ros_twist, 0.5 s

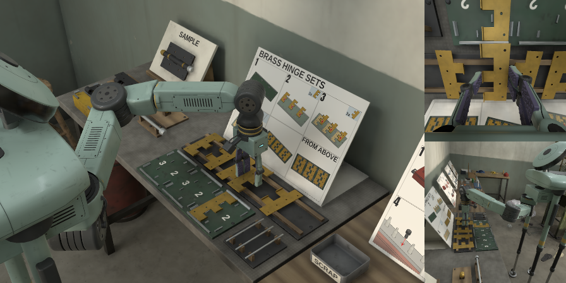R 720 -16 51, 0 0 -100, 2 100 0, 51. Camera -57 -908 1025, 48 65 -59, 78 -62 -5

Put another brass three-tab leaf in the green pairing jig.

twist: {linear: {x: -0.152, y: 0.146, z: 0.016}, angular: {x: 0.00, y: 0.00, z: 0.00}}
gripper: {position: 0.043}
